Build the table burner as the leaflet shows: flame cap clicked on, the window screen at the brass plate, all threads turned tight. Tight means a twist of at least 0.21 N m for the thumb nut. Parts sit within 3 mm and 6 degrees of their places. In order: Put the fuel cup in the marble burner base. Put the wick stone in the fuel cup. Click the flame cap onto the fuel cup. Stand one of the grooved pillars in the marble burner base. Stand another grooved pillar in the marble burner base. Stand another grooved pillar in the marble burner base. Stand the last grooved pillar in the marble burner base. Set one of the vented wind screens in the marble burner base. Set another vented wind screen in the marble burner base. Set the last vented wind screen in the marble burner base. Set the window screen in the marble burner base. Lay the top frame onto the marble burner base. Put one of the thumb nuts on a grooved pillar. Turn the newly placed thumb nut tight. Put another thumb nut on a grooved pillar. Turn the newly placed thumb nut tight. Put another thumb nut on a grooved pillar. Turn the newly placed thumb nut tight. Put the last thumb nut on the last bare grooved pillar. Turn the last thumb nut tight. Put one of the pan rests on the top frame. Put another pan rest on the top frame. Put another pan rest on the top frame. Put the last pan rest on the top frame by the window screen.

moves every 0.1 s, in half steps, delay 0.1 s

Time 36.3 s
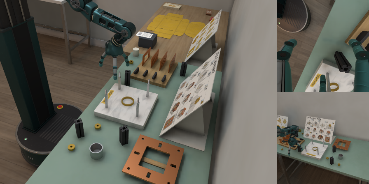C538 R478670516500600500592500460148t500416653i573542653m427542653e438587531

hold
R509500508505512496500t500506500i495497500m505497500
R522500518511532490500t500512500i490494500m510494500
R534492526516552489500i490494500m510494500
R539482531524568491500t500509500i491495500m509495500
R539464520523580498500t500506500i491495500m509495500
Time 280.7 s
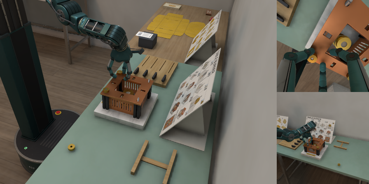C538 R489655478500600500469500405044t500468653i526515652m475514652e432591500

R463498496t500501500
R454500521t500499500
R456500541
R474502550t500495501
R498504546t500493502
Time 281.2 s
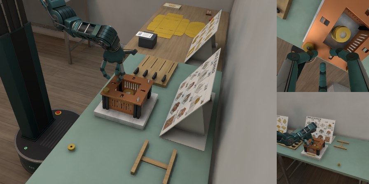C538 R481655477500600500469500405038t500476651i526515652m475514652e424600502

R522502525
R535500508t500500501
R527500498t500501500
hold
Rt500503499
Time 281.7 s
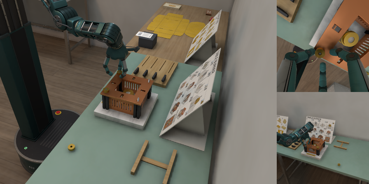C538 R485655483500600500469500405044t500468653i526515652m475514652e426600505

Rt500504499
R503500495t500505499
R518500478
R531498461t500506498
R524498449
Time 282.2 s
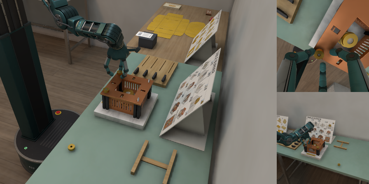C538 R486655483500600501470500405045t500466654i526515652m475514652e428598504

R503500453t500510497
R476500471t500508498
R461498495t500500501
R453500523t500497501
R459498540t500496501
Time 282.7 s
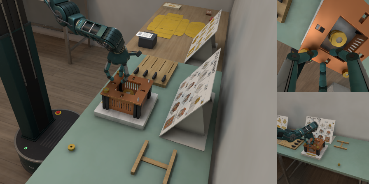C538 R485655474500600500469500405039t500475651i526515652m475514652e429593499

R478502547t500495501
R499504544t500493502
R521502523t500497501
R538500503t500499500
R545500481t500501500
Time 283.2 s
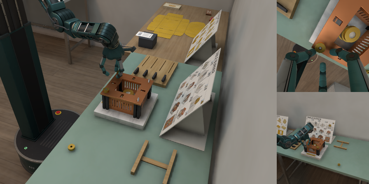C538 R481655483500600500469500405043t500470653i526515652m475514652e423602506

R543500461t500503499
R526498450t500506499
R503498453t500508498
R478500470t500507498
R461498495t500501499
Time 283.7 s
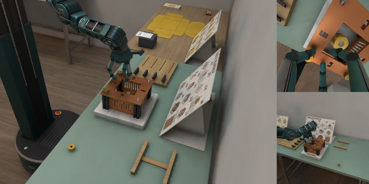C538 R489655475499600500469500405042t500471653i526515652m475514652e432590499

R454500521t500499500
R459500540t500497501
R477502549t500495502
R498504546t500493502
R523502524t500497501
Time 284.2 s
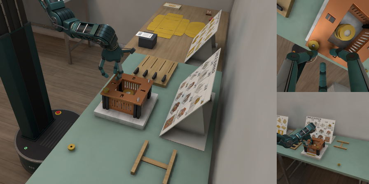C538 R479655480500600500469500405041t500473652i526515652m475514652e422602505

R538500503
R543498480t500501500
R543498461
R528500451t500506498
R505500451t500508498
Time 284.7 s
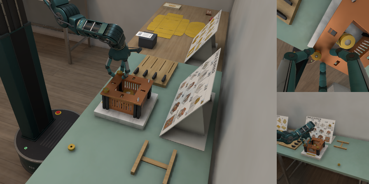C538 R488655481500600500470500405046t500464654i526515652m475514652e430594502

R478500470t500507498
R461498495t500501500
R453500523
R459500540t500497501
R475502548
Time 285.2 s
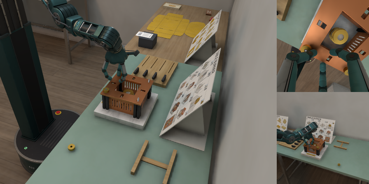C538 R483655475500600500469500405039t500475651i526515652m475514652e426597501

R497504547t500493502
R518502532t500495501
R529502518t500499500
R530500509t500501500
R525500509
